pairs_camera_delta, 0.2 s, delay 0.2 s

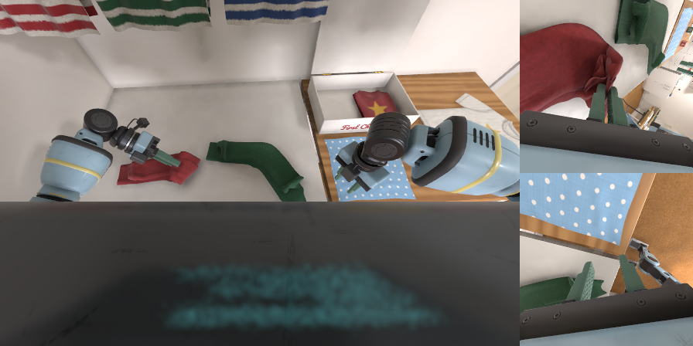R 243 28 568, 0 47 88, 54 75 -39, 40. L -270 -30 637, 73 45 52, 66 -22 -72, 6. Base. Head 0 62. Camera 729, 0 -47 -88

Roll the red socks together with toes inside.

R: position x=+0 y=+0 z=+0 | L: position x=-13 y=+2 z=+16 rotation rx=+0.0 ry=+0.0 rz=+1.9 grip=-1 | base forward=+0 left=+0 turn_left=+0.0
